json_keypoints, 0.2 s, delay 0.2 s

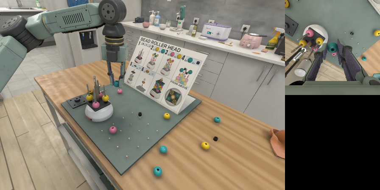R 662 -147 184, 0 0 -100, 47 -89 0, 26. Base. Camera 300 -506 470, 69 44 -57, 57 -82 6
{"arm": {"points": [661.8, -146.7, 303.8, 651.5, -126.4, 183.8, 672.8, -167.0, 183.9]}, "base": [0.0, 0.0, 0.000]}

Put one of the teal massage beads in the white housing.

{"arm": {"points": [606.8, -112.8, 357.0, 599.4, -95.5, 237.0, 614.3, -129.7, 237.0]}}
